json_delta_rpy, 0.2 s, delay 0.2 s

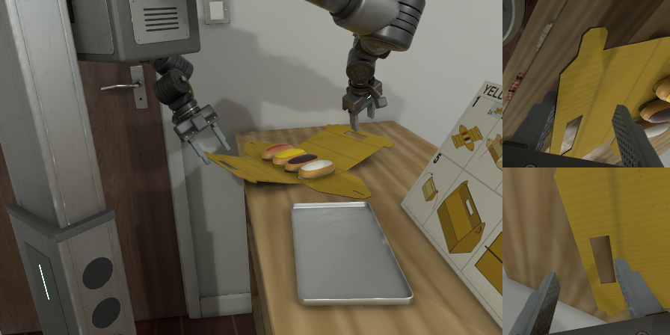R 693 -234 99, 49 18 -85, -85 31 -42, 56. L 322 7 64, 23 -45 -86, 86 -31 40, 56. Base. Camera -428 -773 422, 70 62 -35, 64 -76 -5

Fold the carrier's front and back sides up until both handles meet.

{"right": {"position": {"x": 5.0, "y": -0.7, "z": -11.6}, "rotation": {"roll": 0.0, "pitch": -0.5, "yaw": 0.4}, "grip": 0.25}, "left": {"position": {"x": -2.7, "y": 0.8, "z": -1.6}, "rotation": {"roll": 0.1, "pitch": -0.5, "yaw": 0.0}, "grip": 0.41}}
